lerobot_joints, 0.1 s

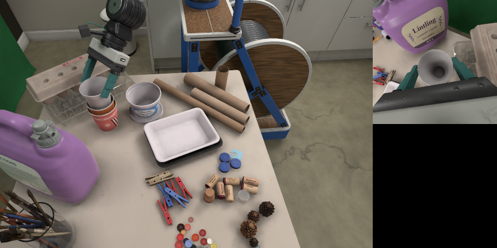R joints -63 36 97 108 -13 85, 632 636 173, 49 48 -72, 70 -72 0, 82. Camera 424 1192 666, -6 -63 -78, -100 9 1
{"j1.pos": -62.8, "j2.pos": 36.3, "j3.pos": 97.4, "j4.pos": 108.0, "j5.pos": -13.3, "j6.pos": 85.1, "grip.pos": 75}

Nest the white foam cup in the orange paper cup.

{"j1.pos": -62.8, "j2.pos": 37.2, "j3.pos": 97.8, "j4.pos": 102.5, "j5.pos": -12.9, "j6.pos": 90.8, "grip.pos": 73}
